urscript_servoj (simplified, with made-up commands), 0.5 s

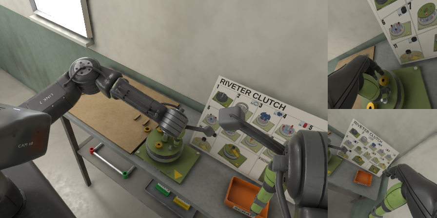R joints 6 125 38 98 -61 87 -152, 358 -339 382, 0 0 -100, 100 0 0, 96, tips 15 -12 123, 21 106 124, 4 106 125, -13 107 122, -28 104 102. L joints 109 1 -101 85 75 -96 111, 508 -39 98, 0 0 -100, -86 -50 0, 22, tips 15 -22 124, 14 -73 127, 7 -43 74, -10 -40 66, -21 -39 60. Torso joints 322. Base. Camera 79 -305 736, 56 44 -70, 67 -74 7
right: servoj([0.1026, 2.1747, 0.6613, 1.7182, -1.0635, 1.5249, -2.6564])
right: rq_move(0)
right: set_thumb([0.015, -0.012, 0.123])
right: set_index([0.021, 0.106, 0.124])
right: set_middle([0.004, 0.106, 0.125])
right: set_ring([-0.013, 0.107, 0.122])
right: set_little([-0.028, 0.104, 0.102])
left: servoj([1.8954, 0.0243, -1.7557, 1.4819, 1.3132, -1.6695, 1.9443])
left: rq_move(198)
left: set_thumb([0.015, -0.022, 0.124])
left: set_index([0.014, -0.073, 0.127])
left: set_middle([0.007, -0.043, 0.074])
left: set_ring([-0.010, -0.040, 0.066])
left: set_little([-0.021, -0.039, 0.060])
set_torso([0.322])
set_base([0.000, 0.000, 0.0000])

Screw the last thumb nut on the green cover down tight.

right: servoj([0.1037, 2.1736, 0.6611, 1.7184, -1.0636, 1.5255, -2.6565])
left: servoj([1.8955, 0.0290, -1.7549, 1.4885, 1.3077, -1.6588, 1.9237])
left: rq_move(236)
left: set_thumb([0.015, -0.029, 0.124])
left: set_index([0.015, -0.062, 0.126])
